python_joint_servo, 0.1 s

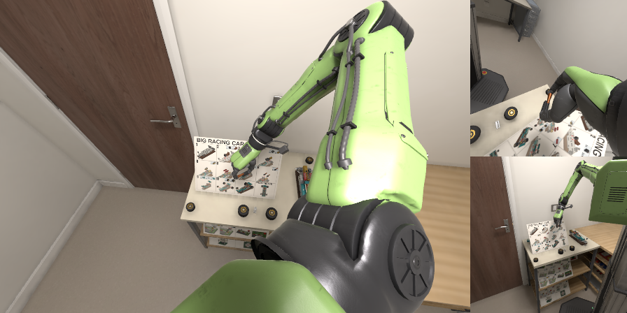R joints -54 123 112 22 55, 371 -288 288, 1 -2 -100, 18 98 -2, 25, tips 14 19 124, 14 74 125, 7 45 63, -10 43 55. Torso joints 904. Base. Head -38 52. Camera 109 -46 852, 48 -38 -79, -61 -79 0
arm.servo_j([-0.948, 2.155, 1.946, 0.383, 0.964])
arm.gripper.move(0.025)
arm.move_thumb(0.014, 0.019, 0.124)
arm.move_index(0.014, 0.074, 0.125)
arm.move_middle(0.007, 0.045, 0.063)
arm.move_ring(-0.010, 0.043, 0.055)
torso.move(0.904)
base.move(0.000, 0.000, 0.000)
head.move(-0.662, 0.909)

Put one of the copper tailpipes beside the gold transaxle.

arm.servo_j([-0.926, 2.146, 1.877, 0.354, 1.040])
arm.gripper.move(0.010)
arm.move_thumb(0.015, 0.040, 0.120)
arm.move_index(0.018, 0.053, 0.120)
base.move(0.000, 0.000, -0.001)
